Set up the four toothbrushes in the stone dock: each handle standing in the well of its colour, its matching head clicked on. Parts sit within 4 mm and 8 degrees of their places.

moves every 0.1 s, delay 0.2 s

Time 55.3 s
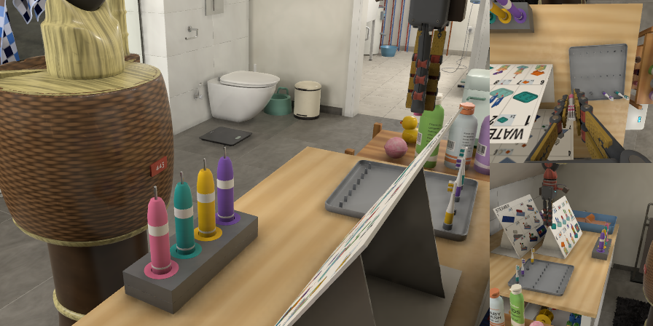C522 R566551442501600500548499588011e476437482

R432498469
R432498469500501501500
R432499469
R433499469
R433499470
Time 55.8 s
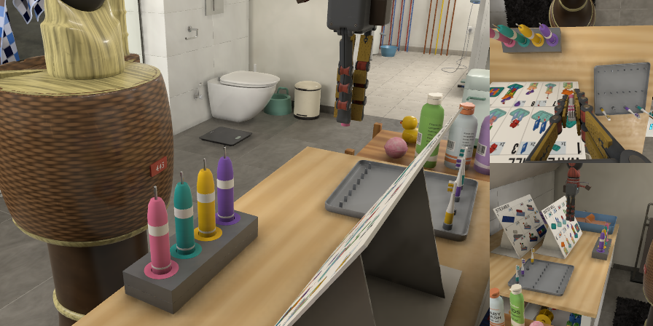C522 R536551428501600500549500587011e461430480

R433499470
R433499470
R433499470500501501500
R434499470
R436499471
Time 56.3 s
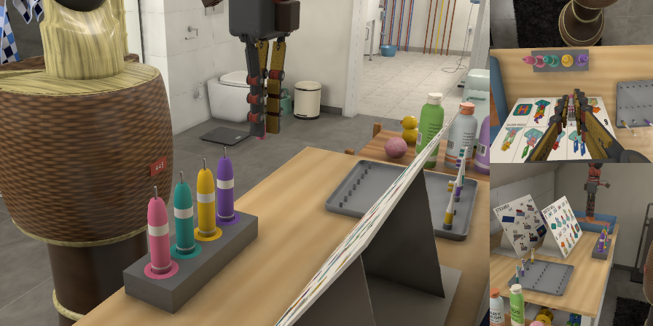C522 R503551413501600500550499587011e444425479

R444499475
R455499480
R471501488
R483503494
R493508498
